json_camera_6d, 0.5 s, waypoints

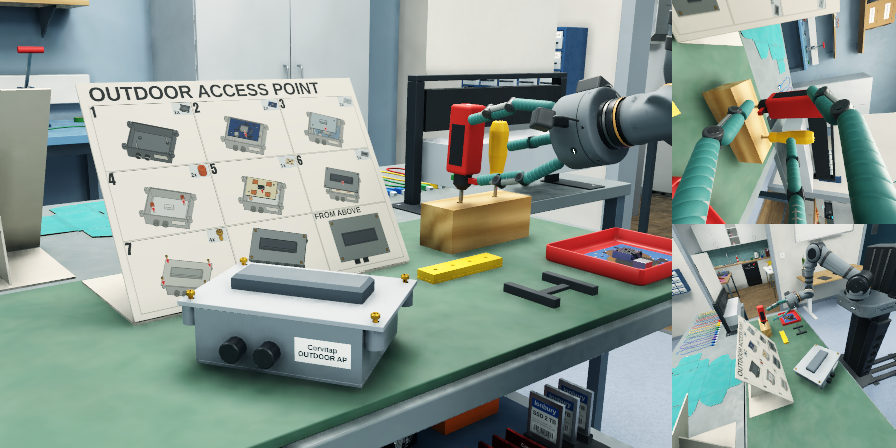R 235 -114 1057, -59 6 80, -53 -78 -33, 89. Camera 314, 1 -97 -24
{"arm": {"position": [0.235, -0.114, 1.057], "rotation": [-0.610, 0.618, -0.497, -0.528, -0.784, -0.326], "gripper": 0.089}}

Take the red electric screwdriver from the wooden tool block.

{"arm": {"position": [0.202, -0.125, 1.092], "rotation": [-0.600, 0.620, -0.506, -0.526, -0.782, -0.334], "gripper": 0.089}}
